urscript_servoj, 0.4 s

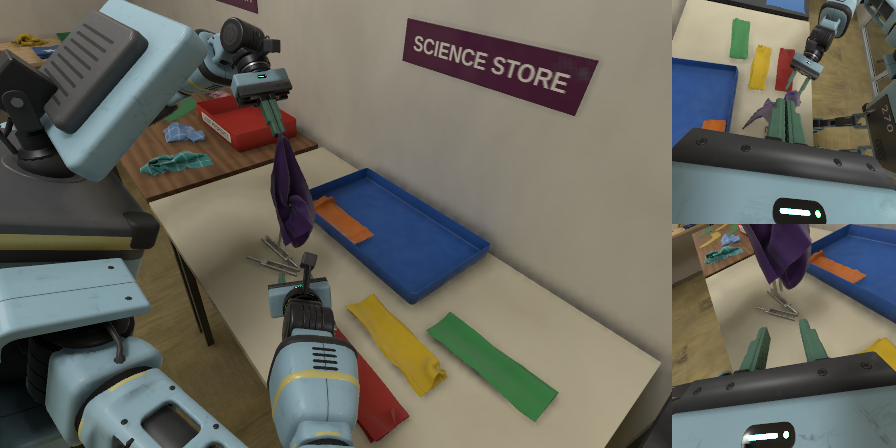R joints 96 81 -85 136 89 -14 -17, 428 -174 137, 44 80 -40, 87 -48 0, 41. L joints 127 21 -62 80 120 -81 -33, 513 -21 390, -14 -73 -67, -98 18 0, 2. Torso joints 366. Base. Camera 119 -638 714, 53 58 -62, 75 -66 2
servoj([1.6700, 1.4111, -1.4898, 2.3792, 1.5513, -0.2438, -0.2971]) # right
rq_move(161) # right
servoj([2.2147, 0.3675, -1.0824, 1.3957, 2.0994, -1.4222, -0.5839]) # left
rq_move(252) # left
set_torso([0.366])
set_base([0.000, 0.000, 0.0000])

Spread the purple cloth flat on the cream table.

servoj([1.6574, 1.4164, -1.4897, 2.3795, 1.5881, -0.1997, -0.3416]) # right
servoj([2.2048, 0.3734, -1.0622, 1.4029, 2.1105, -1.4064, -0.5826]) # left
rq_move(255) # left
set_base([0.000, 0.000, -0.0002])
